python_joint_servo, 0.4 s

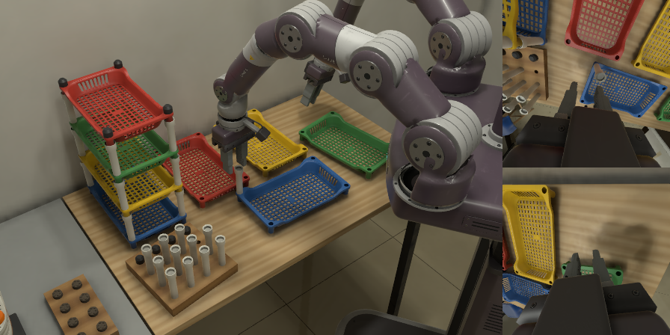R joints 40 54 31 73 51 23 -69, 449 -425 92, 28 16 -94, -29 -92 -25, 25. L joints -20 53 20 70 1 36 -8, 516 21 164, 1 -1 -100, -46 -89 0, 34. Torso joints 828. Base. Camera 92 994 1037, 28 -71 -64, -94 -35 -2
right.servo_j([0.695, 0.942, 0.548, 1.270, 0.895, 0.405, -1.196])
right.gripper.move(0.025)
left.servo_j([-0.348, 0.919, 0.346, 1.223, 0.009, 0.637, -0.141])
left.gripper.move(0.034)
torso.move(0.828)
base.move(0.000, 0.000, 0.000)

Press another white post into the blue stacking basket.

right.servo_j([0.695, 0.944, 0.547, 1.268, 0.894, 0.405, -1.195])
left.servo_j([-0.154, 0.846, 0.406, 1.321, 0.010, 0.559, -0.336])
